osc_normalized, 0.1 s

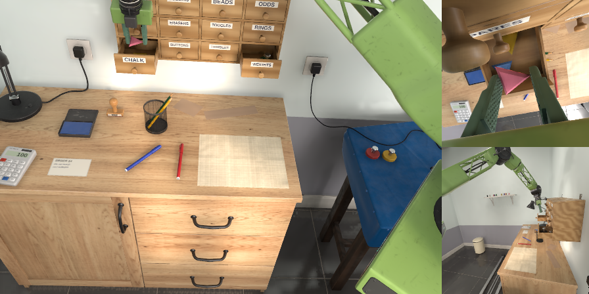R 1064 -13 1120, 14 -16 -98, -75 -67 0, 41. Camera 197 641 1764, 42 -55 -72, -75 -66 6

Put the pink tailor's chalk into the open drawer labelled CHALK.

[0.001, -0.002, -0.063, 0.000, 0.000, 0.000, 0.40]
